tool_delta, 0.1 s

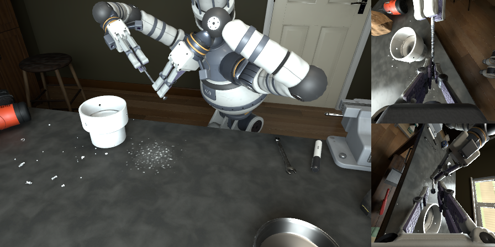R -137 274 757, 56 50 -66, 3 -81 -58, 21. L -67 319 682, -61 79 8, 56 36 74, 5. Camera 460, 0 54 84, 100 0 0

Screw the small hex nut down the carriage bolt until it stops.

R499501500500500436500 L500500500500500500495
